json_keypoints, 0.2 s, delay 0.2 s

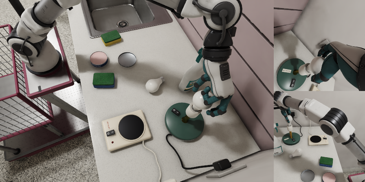R 754 -674 218, -23 0 -97, 3 -100 -1, 66, tips 15 6 124, 24 87 126, 6 87 126, -10 40 61. Camera 471 -779 657, 22 42 -88, 91 -41 3
{"arm": {"points": [781.2, -674.0, 335.3, 752.2, -631.6, 218.7, 755.2, -717.1, 218.2], "thumb": [15.4, 6.4, 124.3], "index": [24.0, 87.0, 125.6], "middle": [6.1, 86.9, 125.6], "ring": [-10.2, 40.3, 60.5]}}

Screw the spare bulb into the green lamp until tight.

{"arm": {"points": [770.4, -654.5, 334.7, 720.2, -646.7, 217.9, 785.2, -701.8, 217.4], "thumb": [14.8, 6.2, 124.3], "index": [24.0, 86.9, 125.6], "middle": [6.0, 87.5, 125.6], "ring": [-10.2, 40.3, 65.5]}}
